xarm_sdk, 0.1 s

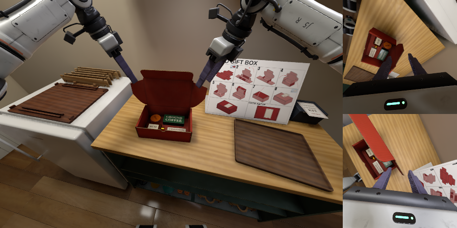R 587 -138 232, 25 23 -94, 68 -73 0, 61. L 624 174 234, 18 -29 -94, 84 54 -1, 60. Base. Head 0 43. Camera 153 0 458, 73 0 -69, 0 -100 0
right.set_servo_cartesian([587.0, -137.6, 232.1, 180.0, -20.2, 43.0])
right.set_gripper_position(403)
left.set_servo_cartesian([623.7, 174.1, 234.2, -179.5, 19.9, 123.1])
left.set_gripper_position(398)
base.move(0.0, 0.0, 0.0)
head.move(-0.1, 43.5)

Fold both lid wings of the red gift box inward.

right.set_servo_cartesian([586.9, -137.6, 232.1, 180.0, -20.2, 43.0])
left.set_servo_cartesian([624.2, 174.1, 232.7, -179.6, 20.0, 123.3])
base.move(0.2, 0.0, 0.0)
